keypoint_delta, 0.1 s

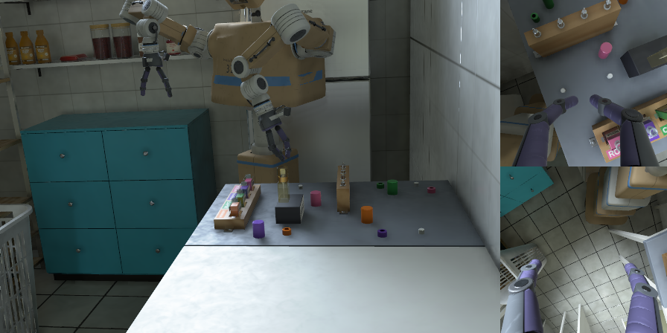R -371 274 2080, 1 100 0, 78 0 -62, 126, tips 0 -74 146, 0 74 147. L 77 453 1712, 34 92 -20, -50 0 -86, 17, tips 0 18 145, 0 -16 145. Base. Camera 581, -2 27 96, 100 7 0

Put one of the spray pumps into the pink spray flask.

R500500500501500500501500500t500500500i500500500 L541495486516503524493503542t500502501i500497502
